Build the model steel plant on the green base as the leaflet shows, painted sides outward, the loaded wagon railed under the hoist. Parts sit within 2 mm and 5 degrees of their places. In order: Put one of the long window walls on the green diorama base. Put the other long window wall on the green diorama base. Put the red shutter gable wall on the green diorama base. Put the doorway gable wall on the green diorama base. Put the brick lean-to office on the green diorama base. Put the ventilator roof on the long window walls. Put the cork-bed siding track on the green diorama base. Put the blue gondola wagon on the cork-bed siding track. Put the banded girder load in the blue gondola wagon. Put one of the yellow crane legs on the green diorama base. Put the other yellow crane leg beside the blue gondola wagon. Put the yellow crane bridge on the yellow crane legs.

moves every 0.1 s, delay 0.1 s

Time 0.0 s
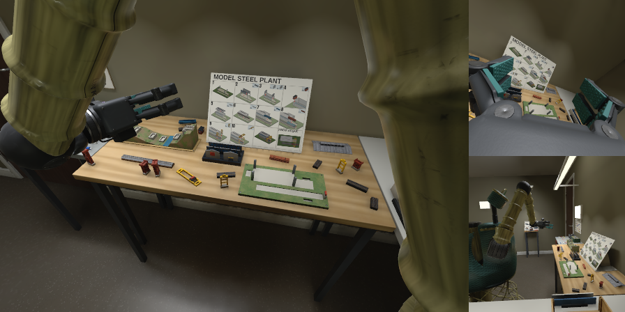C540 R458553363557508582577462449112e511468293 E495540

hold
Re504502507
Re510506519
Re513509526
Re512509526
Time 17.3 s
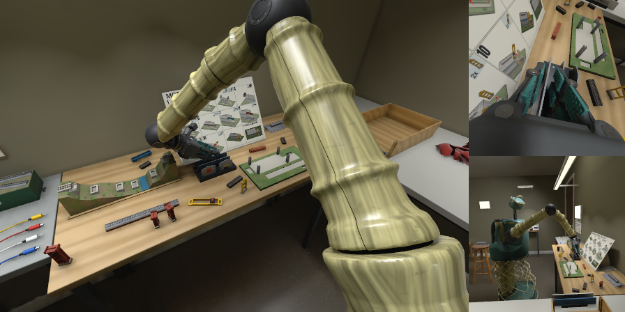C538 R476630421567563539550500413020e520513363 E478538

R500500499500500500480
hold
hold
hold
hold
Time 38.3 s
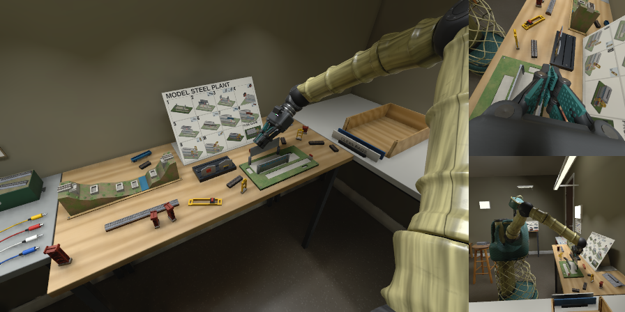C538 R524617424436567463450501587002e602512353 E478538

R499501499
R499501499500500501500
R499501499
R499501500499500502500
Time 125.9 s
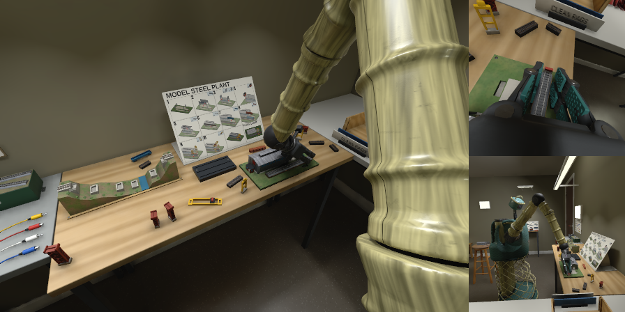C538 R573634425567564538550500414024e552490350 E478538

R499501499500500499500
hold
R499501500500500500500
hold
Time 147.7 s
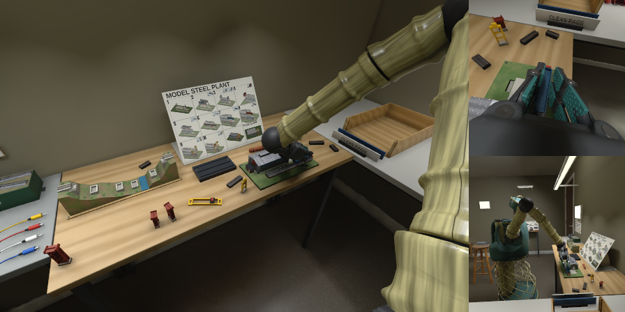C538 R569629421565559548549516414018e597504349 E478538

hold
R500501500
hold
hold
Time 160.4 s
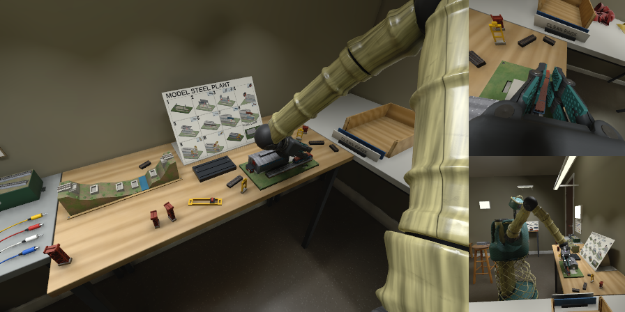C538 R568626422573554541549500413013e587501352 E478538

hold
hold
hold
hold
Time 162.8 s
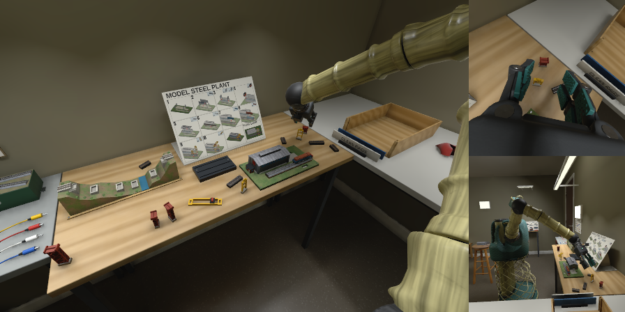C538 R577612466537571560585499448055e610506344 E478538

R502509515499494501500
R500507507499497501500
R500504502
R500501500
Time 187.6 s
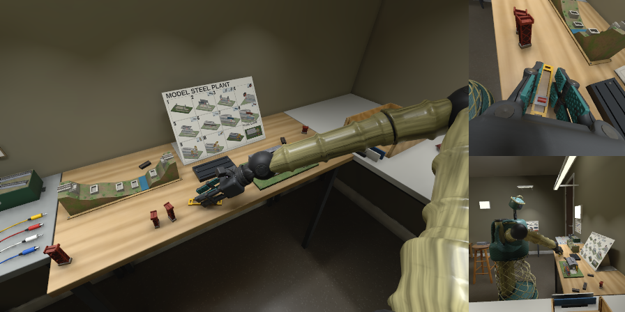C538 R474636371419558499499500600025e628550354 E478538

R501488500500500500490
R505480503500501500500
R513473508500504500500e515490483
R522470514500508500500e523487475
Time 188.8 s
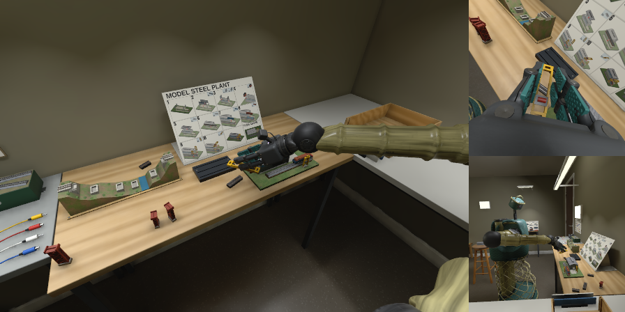C538 R510613393425558531539500592024e658559324 E478538

R543495528501516499500
R543495528501516499500
R545497528500516500500
R545499528500516500500e507535481
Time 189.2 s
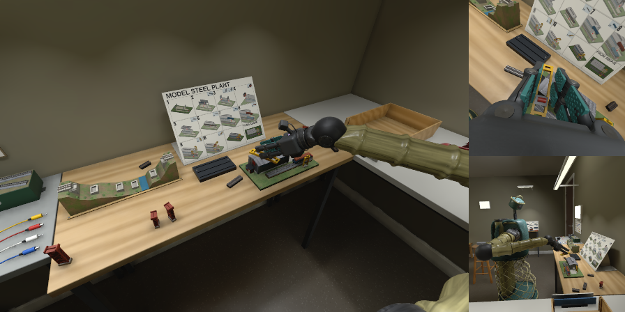C538 R529610405435558548559500581024e667580312 E478538

R545500528500516499500e505527484
R544501527500516499500e504522486
R544503528501516499500
R542505526501515499500
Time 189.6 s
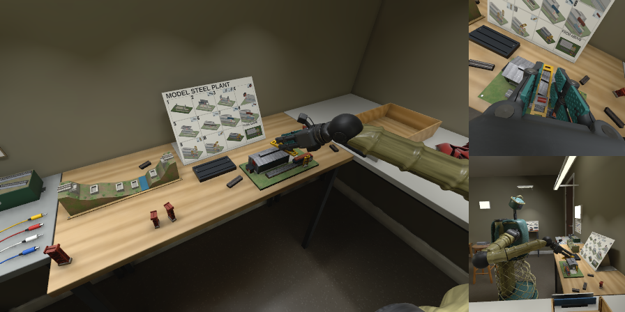C538 R549611418447559562576500565024e669593305 E478538

R536506522500512500500
R527507516500510500500
R519508511500507499500
R511508507500504499500
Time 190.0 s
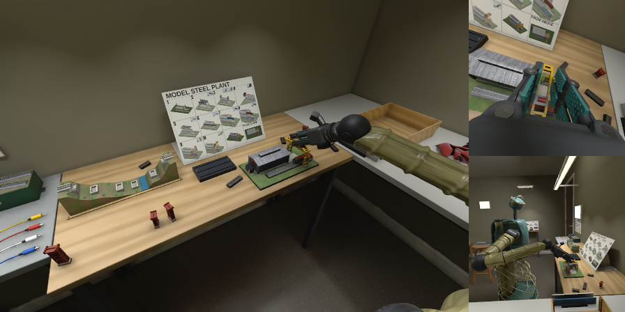C538 R563613426458558570586500551024e670599301 E478538

R505506503
R501503501500501500500
R500501500
hold
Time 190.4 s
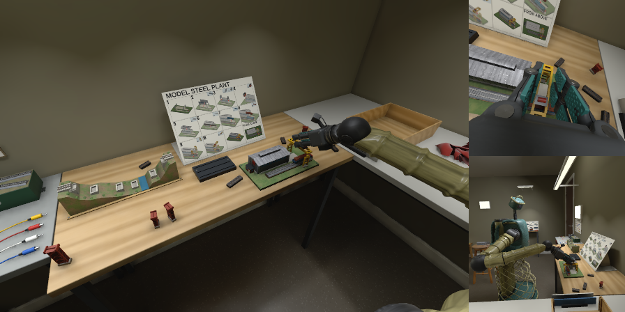C538 R566616428460558571587500549024e670600300 E478538

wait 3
R499500500
R499503500
R499505499
R499505499
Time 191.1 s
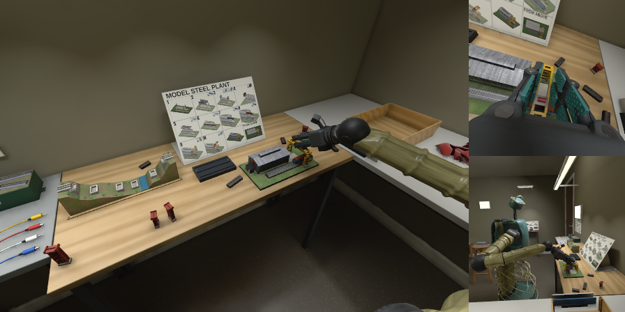C538 R566617428460559571587500549024e670600300 E478538

R499504500
R500503500
R500502500
R500501499
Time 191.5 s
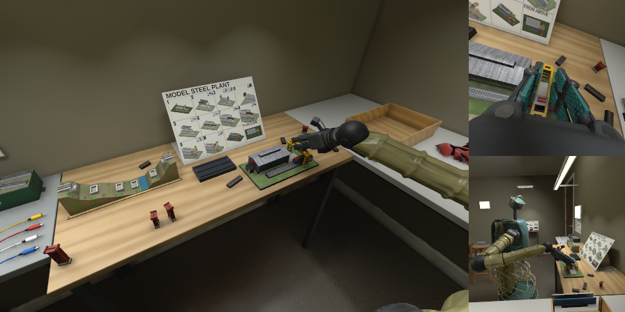C538 R566619428460559571587500549024e670600300 E478538

R499502499
R499504500
R499504500
hold
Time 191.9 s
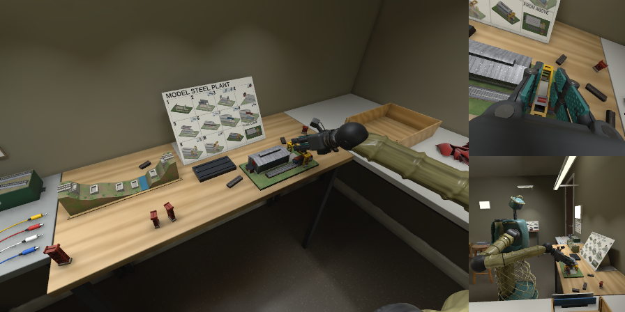C538 R566620428460559571587500549024e670600300 E478538

hold
R500500499
hold
R499500500
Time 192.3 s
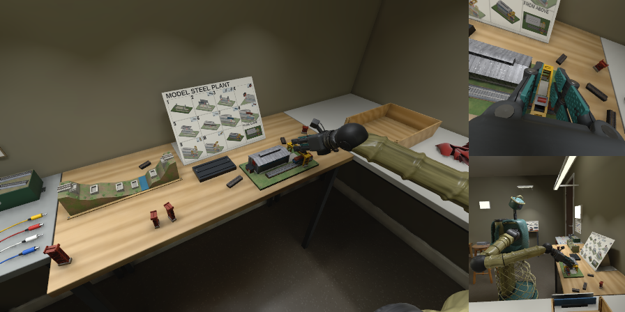C538 R566621428460558571587500549024e670601300 E478538

hold
R499500500500501499531
hold
R500500500500500500500
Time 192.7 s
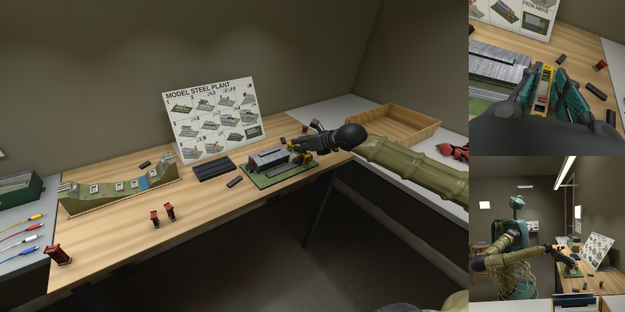C538 R566621428461559571587499548033e670600300 E478538

hold
hold
hold
R499496499
R499488499
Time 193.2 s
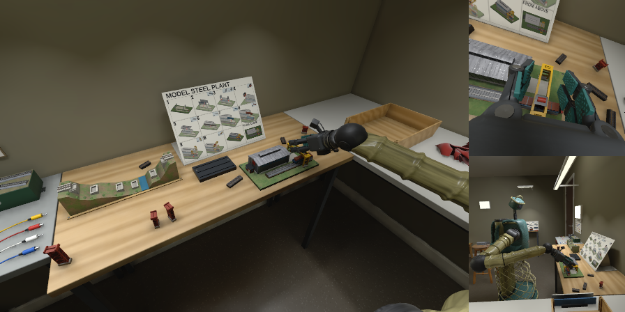C538 R566621428461559571587499549056e670600300 E478538

R499478498
R499467496
R498460492
R497457484
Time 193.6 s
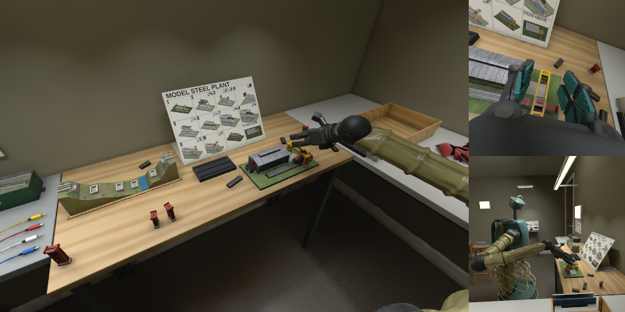C538 R566612427461558571587499549056e670600300 E478538

R497460477e501499497
R497471473e502502493
R496483474
R497492479
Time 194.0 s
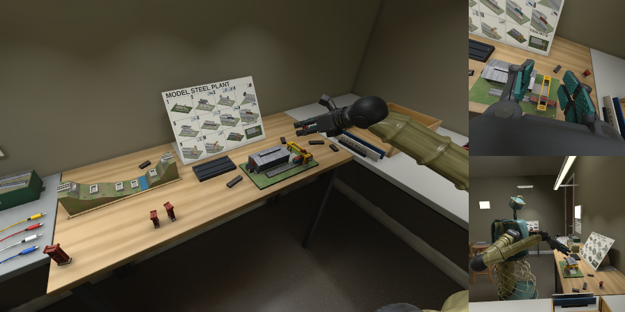C538 R565595418461559571587499549056e671600299 E478538

R498497485
R498499492
R498500496
R499500498
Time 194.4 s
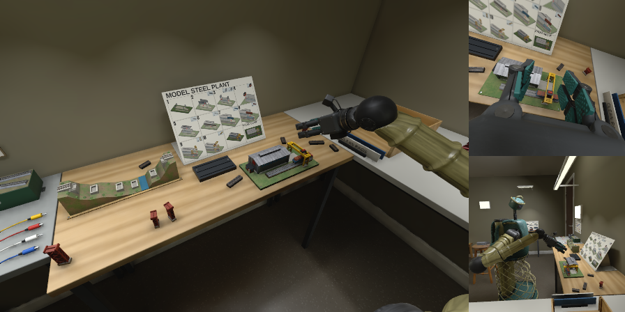C538 R564593411461558571587499549056e671603296 E478538

hold
hold
hold
hold
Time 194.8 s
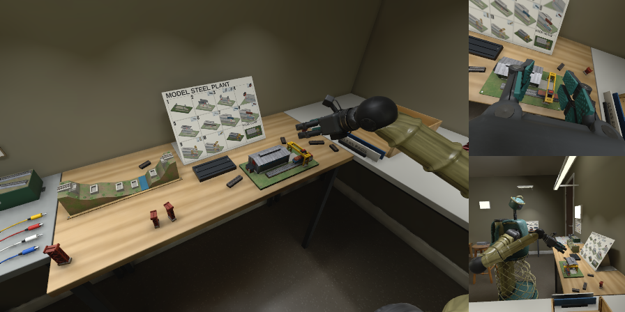C538 R564593411461559571587499549056e671604296 E478538

hold
hold
hold
hold
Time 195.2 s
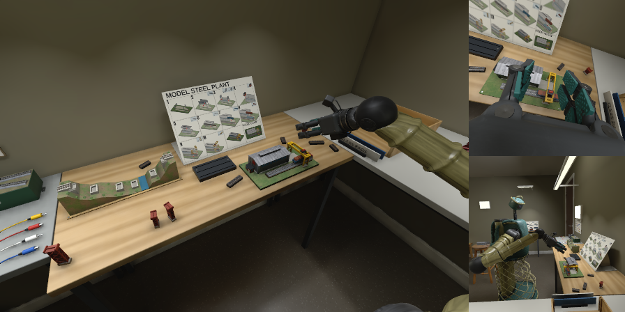C538 R564593411461559571587499549056e671603296 E478538

hold
hold
hold
hold
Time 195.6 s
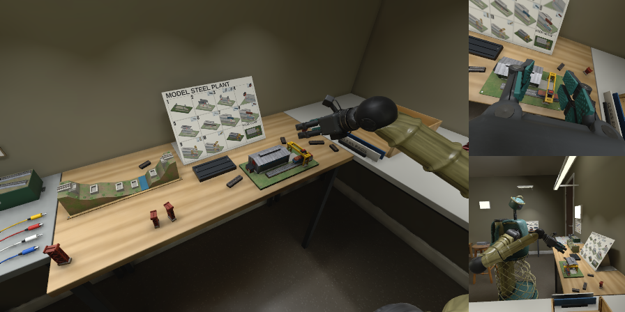C538 R564593411461559571587499549056e671603296 E478538

done
